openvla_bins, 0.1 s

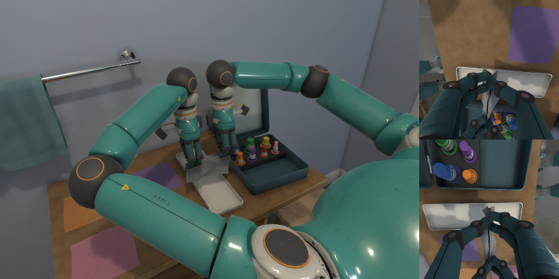R 42 34 803, 6 84 53, 46 45 -77, 0, tips 0 -6 143, 12 7 145, -12 6 145. L -54 62 767, 5 85 53, -45 -45 77, 0, tips 0 5 143, 12 -8 145, -12 -8 145. Camera 593, -5 -84 -54

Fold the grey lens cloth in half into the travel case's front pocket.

136 124 132 128 128 128 0 128 128 128 128 128 128 128 128 128 136 124 133 128 129 129 0 128 128 128 128 128 128 128 128 128
